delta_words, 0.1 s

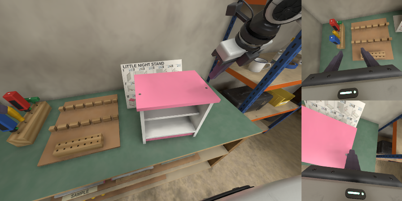R 249 228 388, 1 88 48, 95 -17 28, 0. L -491 244 209, -25 85 46, 94 9 34, 75. Base. Head -15 43. Camera 585, 0 69 73, 100 0 0

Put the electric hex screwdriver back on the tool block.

R right 0 L right 35 up 15 near 7 tipnear 3 ccw 1 B500500500
